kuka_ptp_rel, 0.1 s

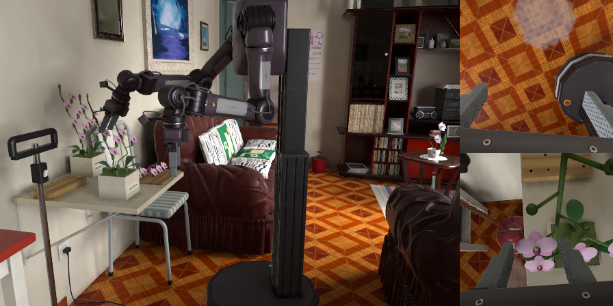R joints 41 -8 -49 60 7 -80 56, 639 55 309, 48 -13 -87, -27 -96 0, 52. L joints -5 -3 37 110 3 -104 -40, 343 440 252, 0 0 -100, 0 -100 0, 110. Torso joints 913. Base. Camera 246 1493 542, -6 -97 -23, -100 6 0

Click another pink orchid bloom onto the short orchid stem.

R: PTP_REL {A1 -0.83, A2 1.18, A3 -0.39, A4 3.41, A5 0.31, A6 -2.00, A7 -0.10}
